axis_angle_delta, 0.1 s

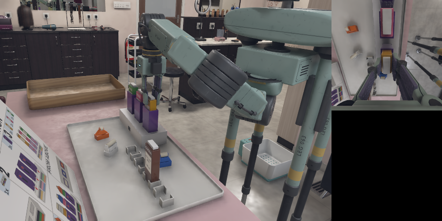R 443 -275 1023, 0 0 -100, -96 27 0, 24. Base. Camera 978 371 1343, -63 -67 -40, -74 67 5

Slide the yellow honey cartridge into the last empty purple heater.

position: 0.0 0.1 -1.5; rotation: -0.17 0.86 -0.49 0.1; gripper: 1.5
base: 0.0 0.0 0.0
